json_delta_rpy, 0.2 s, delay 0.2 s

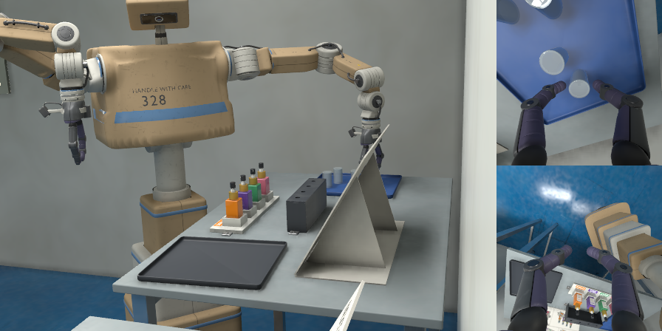R 269 -324 1071, 0 0 -100, -92 40 0, 23, tips 0 -20 146, 0 20 146. L 282 603 900, -1 1 -100, -34 94 1, 42, tips 0 30 146, 0 -29 147. Base. Camera 1822 -567 1357, -88 41 -21, 43 90 -5

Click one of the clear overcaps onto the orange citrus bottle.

{"left": {"grip": 0.32, "thumb": {"thumb_x": 0.0, "thumb_y": -2.8, "thumb_z": 0.2}, "index": {"index_x": 0.0, "index_y": 3.0, "index_z": 0.0}}}
